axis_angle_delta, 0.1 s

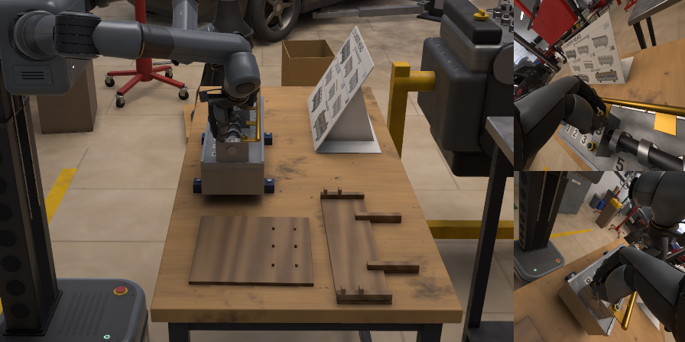R 521 -272 185, -2 6 -100, -36 93 6, 6, tips 17 36 123, 25 59 124, 6 58 124, -13 40 66. L 579 -63 189, 5 5 -100, -70 -71 -7, 8, tips 16 -33 123, 25 -59 125, 6 -58 124, -13 -40 66. Base. Camera 618 -1826 865, 0 89 -45, 100 1 0

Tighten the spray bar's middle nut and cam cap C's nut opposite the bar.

right position: -0.1 0.0 0.0; rotation: 0.00 0.00 -1.00 6.5; gripper: 0.0; thumb: 0.2 2.0 -0.8; index: -0.1 -1.0 -0.4; middle: 0.0 -0.9 -0.4; ring: 0.0 0.0 -0.3
left position: -0.1 0.0 0.0; rotation: 0.00 0.00 -1.00 6.5; gripper: 0.0; thumb: 0.2 -1.2 -0.4; index: -0.1 0.8 -0.3; middle: 0.0 0.5 -0.3; ring: 0.0 0.0 -0.2
base: 0.0 0.0 0.0
